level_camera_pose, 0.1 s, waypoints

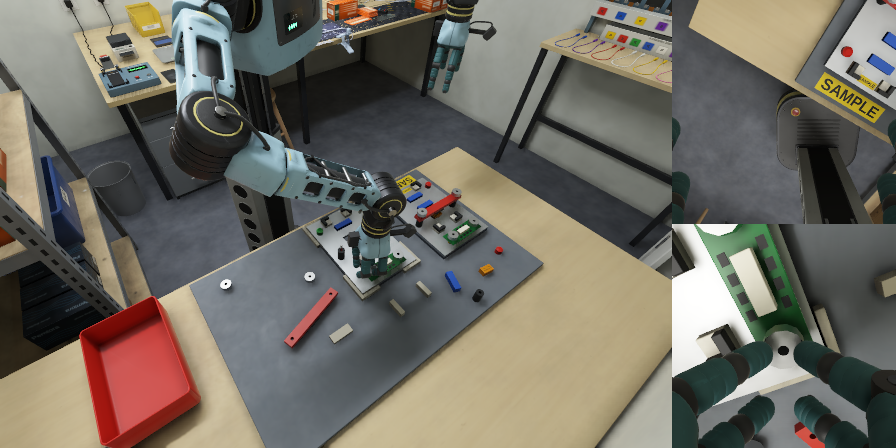R 64 641 437, -8 100 -2, 22 0 -98, 11, tips 19 -14 131, 19 13 131, -19 14 131, -19 -14 131. L 283 401 879, 0 100 0, -42 0 -91, 112, tips 19 66 131, 19 -66 131, -19 -66 131, -19 66 131. Base. Camera 716, -1 75 66, 100 1 0
R516660359492600498522500402011t500500500i500500500m500500500r500500500 L571600470500600500458500409112t500500500i500500500m500500500r500500500 B500500500

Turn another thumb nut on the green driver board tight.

R516661362492600504456500410013i500503502
